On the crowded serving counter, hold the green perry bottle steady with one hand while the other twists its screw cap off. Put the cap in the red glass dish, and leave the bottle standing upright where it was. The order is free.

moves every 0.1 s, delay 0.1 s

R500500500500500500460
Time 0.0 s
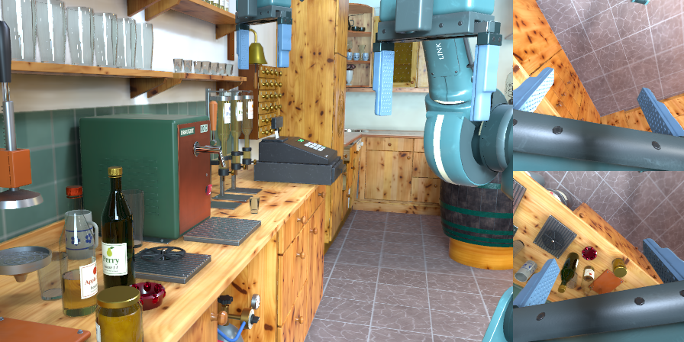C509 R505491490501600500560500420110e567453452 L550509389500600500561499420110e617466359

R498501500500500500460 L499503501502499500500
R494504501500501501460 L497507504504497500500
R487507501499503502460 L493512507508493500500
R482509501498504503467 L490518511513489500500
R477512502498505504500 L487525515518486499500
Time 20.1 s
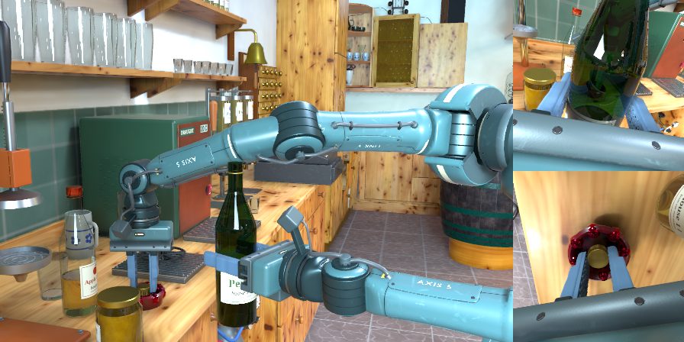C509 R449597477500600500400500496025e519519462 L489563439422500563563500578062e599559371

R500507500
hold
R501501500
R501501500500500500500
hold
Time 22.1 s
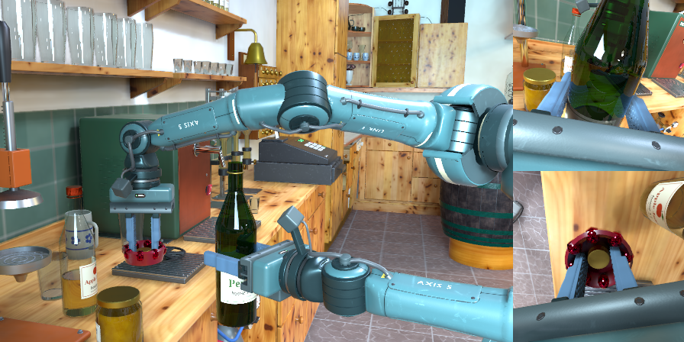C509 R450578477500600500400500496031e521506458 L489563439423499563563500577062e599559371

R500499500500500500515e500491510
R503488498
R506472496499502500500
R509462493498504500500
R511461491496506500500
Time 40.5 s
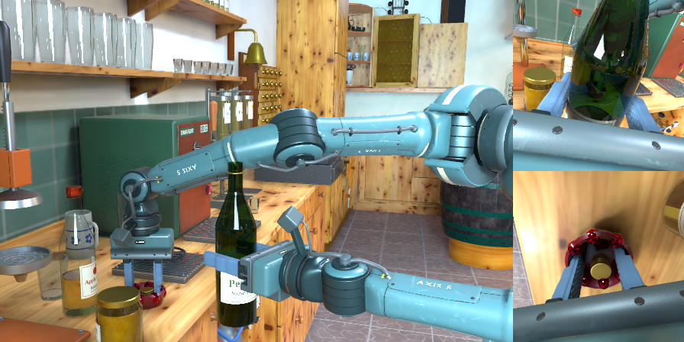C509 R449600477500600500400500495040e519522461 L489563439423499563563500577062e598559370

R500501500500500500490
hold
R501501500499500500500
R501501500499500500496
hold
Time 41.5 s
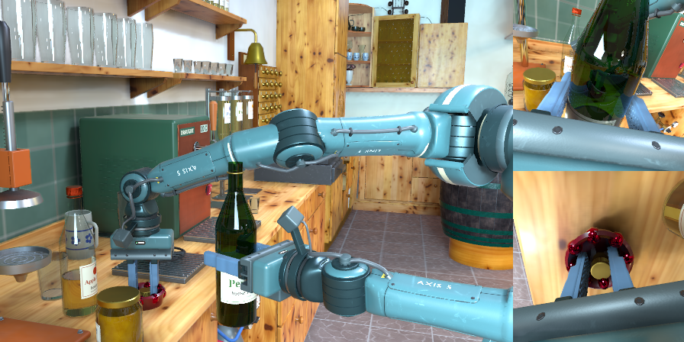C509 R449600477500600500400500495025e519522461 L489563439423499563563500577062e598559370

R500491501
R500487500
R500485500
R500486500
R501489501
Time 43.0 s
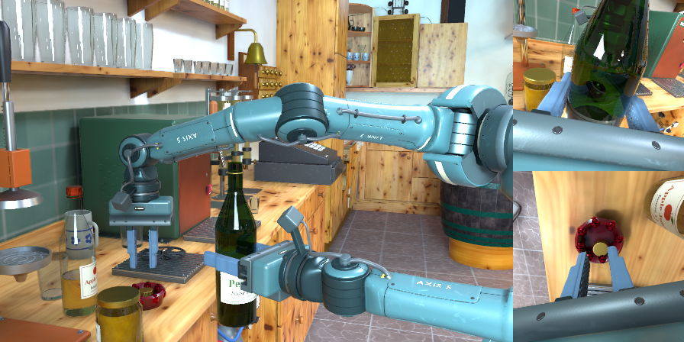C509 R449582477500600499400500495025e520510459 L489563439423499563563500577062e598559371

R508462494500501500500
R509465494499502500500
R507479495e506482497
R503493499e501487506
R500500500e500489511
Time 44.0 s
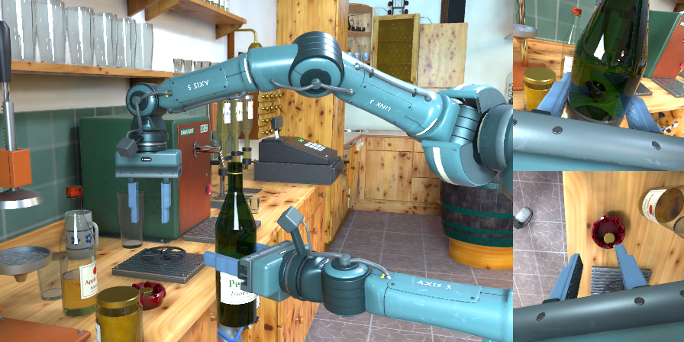C509 R454560473500600496400500501046e526490458 L489563439423500563563500577062e599559371

R519466485494510500500
R521465482494510501500
R522465481494510501500
R522466481494510501500
R521469482494510501500
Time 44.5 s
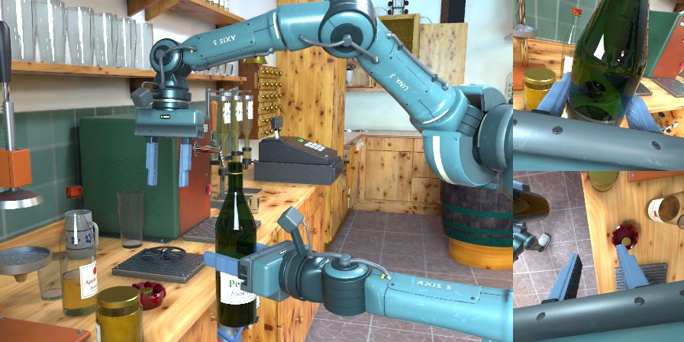C509 R465541464497599485402500520046e538474452 L489563439423499563563500577062e599559371

R520473483494510501500
R520477484494510502500
R520480483494510502500
R521483482494510502500
R522485482494510502500
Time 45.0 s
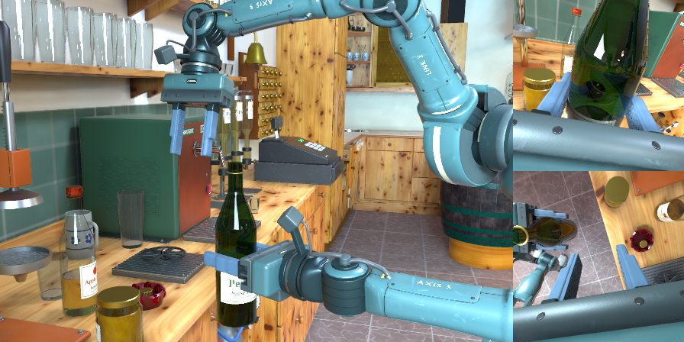C509 R476527455490596475408500538046e553464446 L489563440423499563563500577062e599559371

R523487481494510503500
R524490480494510503500
R525493480495509503500
R525495480496508503500
R522497482497507502500e531496491
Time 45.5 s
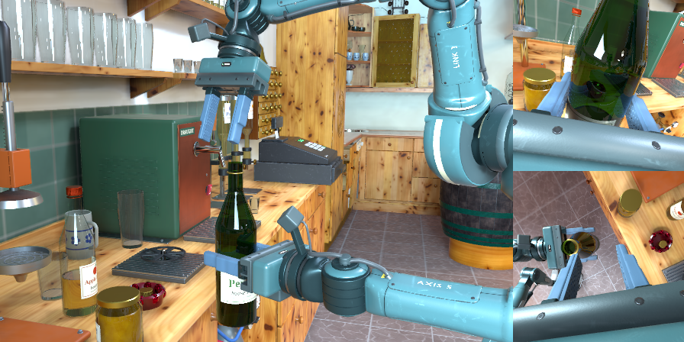C509 R487521445480593468415500553046e571459438 L489563439423499563563500577062e599559371

R518499486498504501500e524493500
R511500492499502500500e514495504
Re505498502
hold
hold
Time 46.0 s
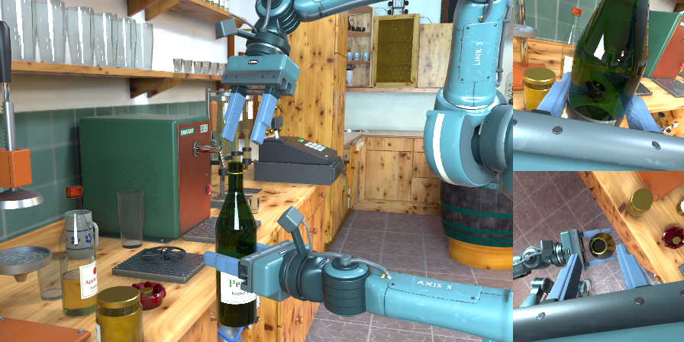C509 R496520438474591467421500561046e582457437 L489563439423499563563500577062e599559371

hold
hold
R499504498
R498510496
R497516495
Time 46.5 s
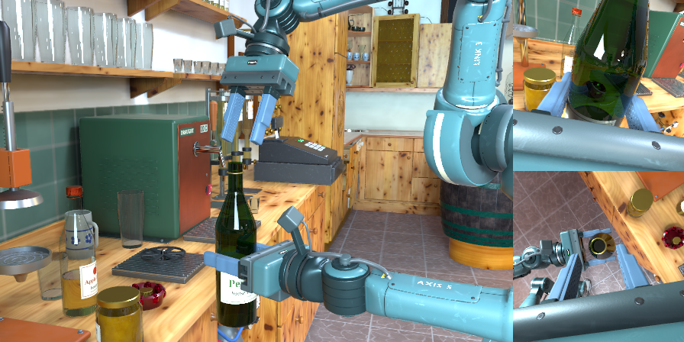C509 R496521438475591467421500561046e582457437 L489563439422499563563500578062e599559371

R496518494499500501500
R496516494
R497512495
R499506498
hold
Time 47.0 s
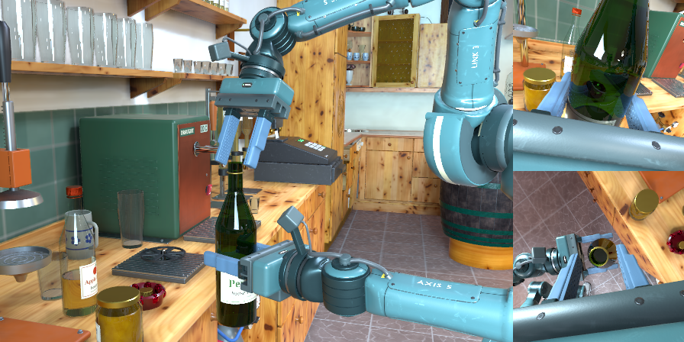C509 R494529435474590466421500561046e578459435 L489563439423500563563500577062e599559371

hold
R500499499500500500460
R500499499500500500460
R501500500500500500460
R501500500500500500465
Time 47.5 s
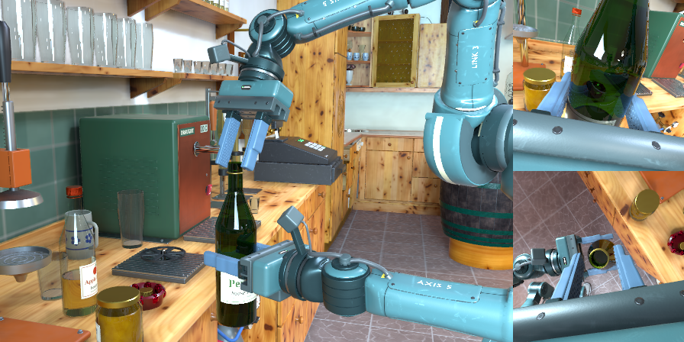C509 R494529434474590466421500561035e578459435 L489563439423499563563500577062e599559371

hold
R500499500
hold
hold
L500499500500500500527
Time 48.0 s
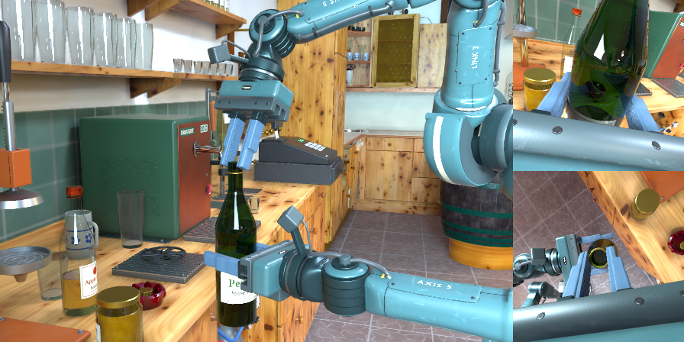C509 R494530434474590466421500561022e578459435 L489563439422499563563500578062e599559371

hold
hold
hold
L501501499
hold
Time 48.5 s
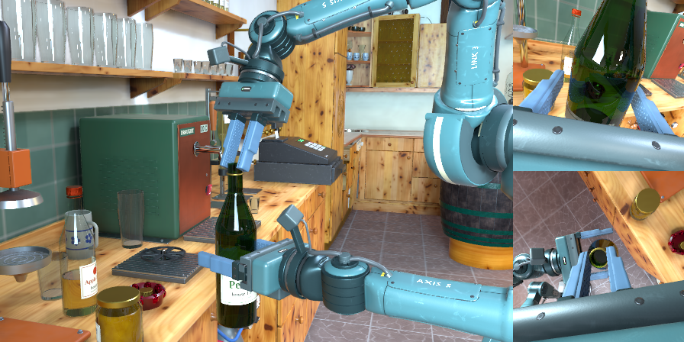C509 R494530434474591466421500561022e578459435 L489562440423499563563499577089e598558371

R498498503 L503501498
R493498507500502500500 L506500495
R486498514500504500500 L512500489
R479497521500507500500 L518500484
R472497528500509501500 L522500481
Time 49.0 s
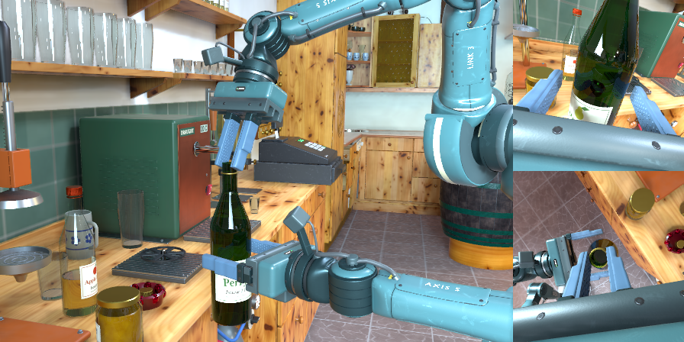C509 R491530437474591467422500563022e575459436 L492563437422500563563500578089e600559366

R466498534500511501500 L523499481
R461498538500512501500 L520499484
R460498539500512500500 L515500488
R460498539500512500500 L508500493
R460498540499512501500e466510525 L503500497
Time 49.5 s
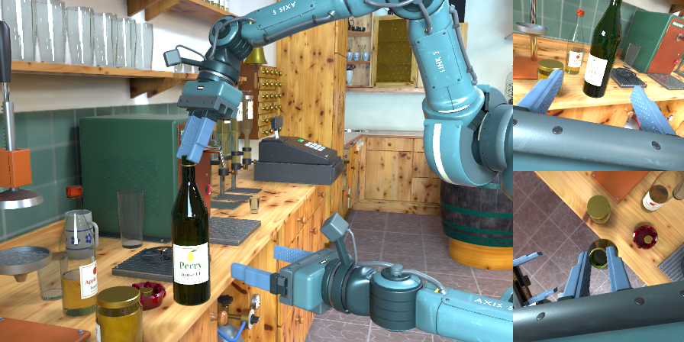C509 R474530454468591473435500576022e557463443 L503563429422500563563499578089e608560352

R460497540499512501500e467512527 L501499500
R460497540500511501500e467517527
R460498538500511501500e468521527
R460497538500512501500e469523530
R465497535500511501500
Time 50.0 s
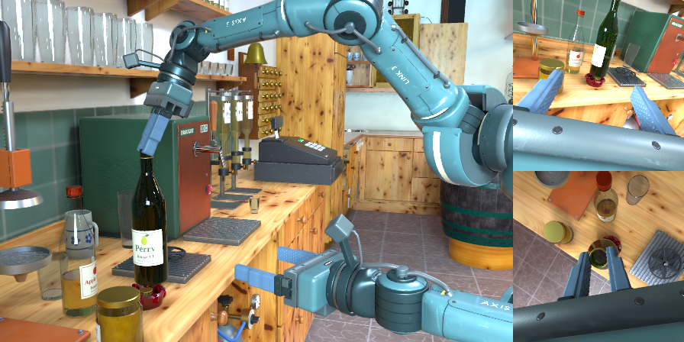C509 R449530477463591481455500589022e538472457 L504563428422500563563499578089e609560351

R470497530500510501500
R476498522500508501500
R481502517500505501500
R487508512
R492514507500501501500
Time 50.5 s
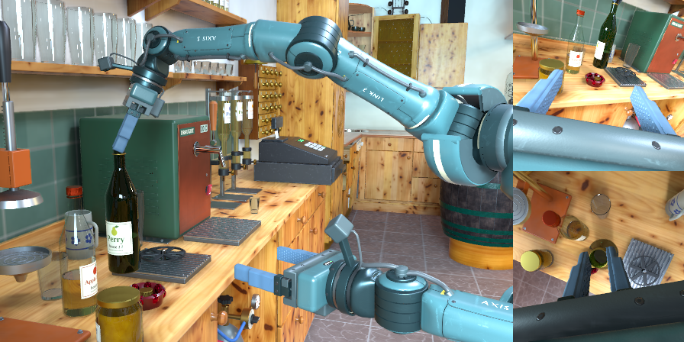C509 R434531493460591488471500596022e526484472 L504563428423500563563499577089e609560351

R496518503
R500520501
R501518500
R501511499
R501505500
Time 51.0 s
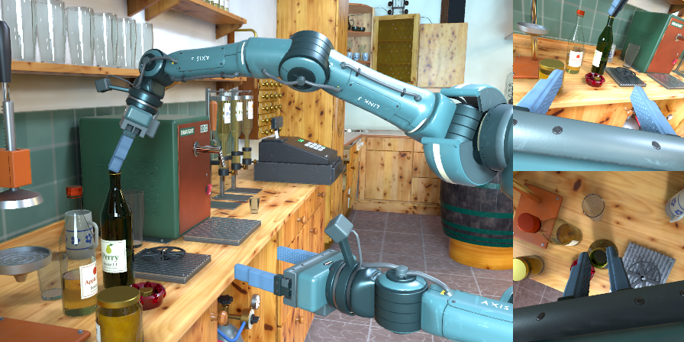C509 R431542495459590488472500596022e523489473 L504563428423500563563499577089e609560351

hold
hold
hold
R501503500
R501503500500500499524
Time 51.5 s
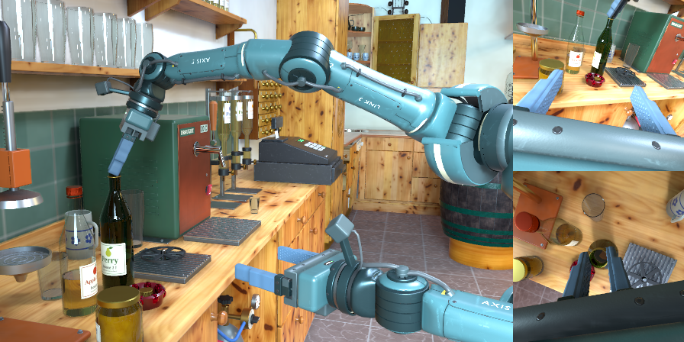C509 R431542495459590488471500596022e523489473 L504562428423500563563499577089e609560351

hold
R500502501
hold
hold
hold
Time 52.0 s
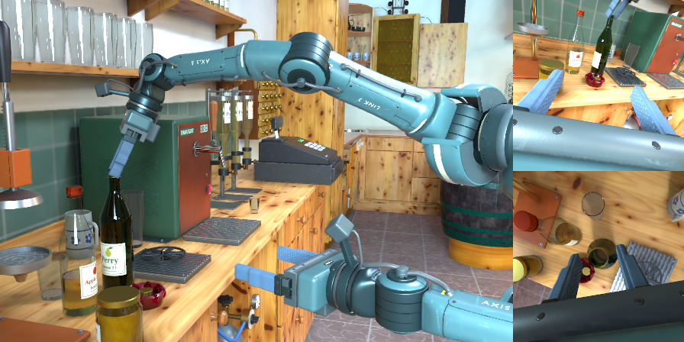C509 R431543495459591488471500596046e523490473 L504563428423500563563499577089e609560351

R502497500
R504492501
R507483502
R511475503
R514470504
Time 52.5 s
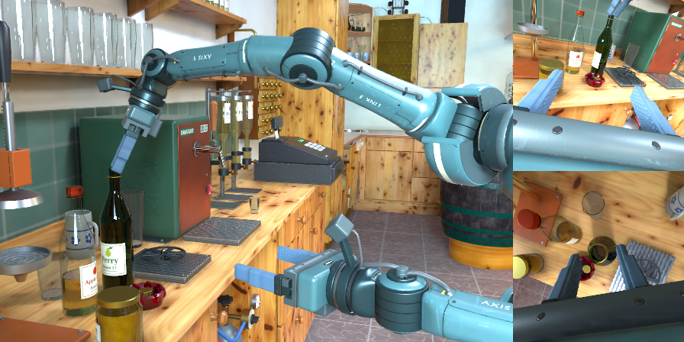C509 R433539495459591488472500596046e524487472 L504563428423500563563499577089e609560351

R515469504
R512473504
R508480502
R505489501
R502496500
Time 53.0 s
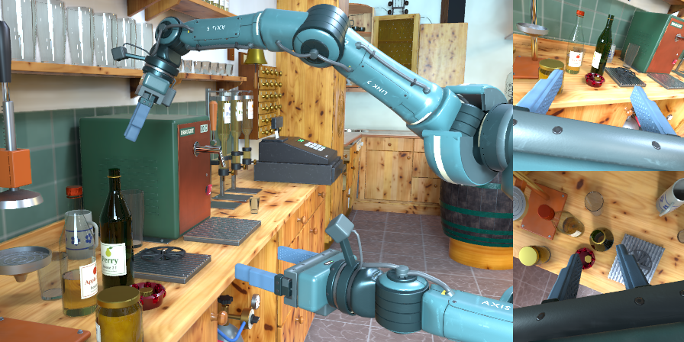C509 R440525497459591488471500596046e530478471 L504562428423500563563499577089e609560351

hold
hold
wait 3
R500501500
hold
hold
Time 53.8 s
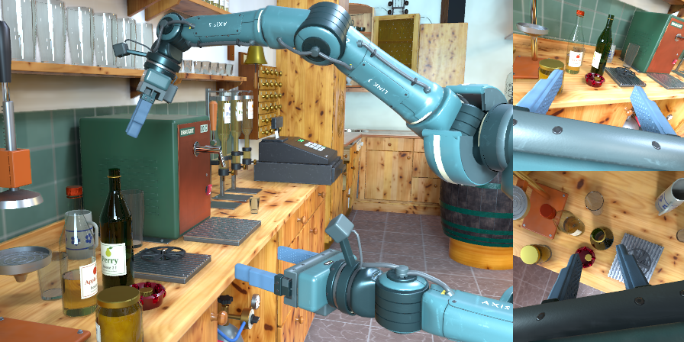C509 R440524497459591488472500596046e530478471 L504562428423500563563499577089e609560351

hold
hold
hold
hold
hold
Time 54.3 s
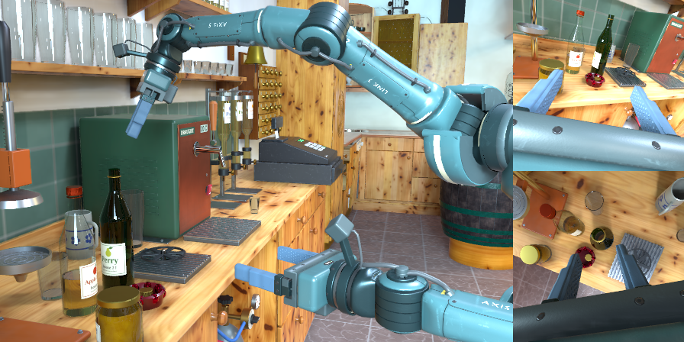C509 R440524497459591488471500596046e530478471 L504562428423500563563499577089e609560351

hold
hold
hold
hold
hold
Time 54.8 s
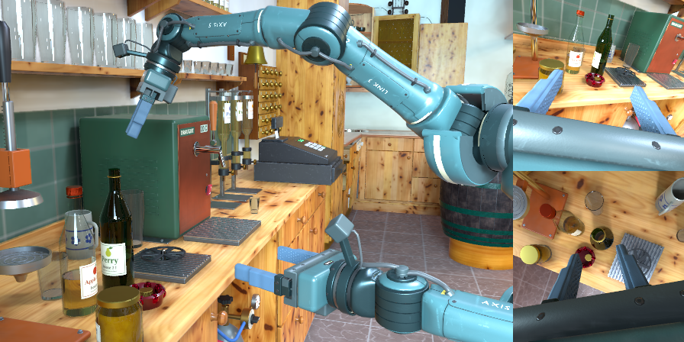C509 R440524497459591488471500596046e530478471 L504562428423500563563499577089e609560351

done
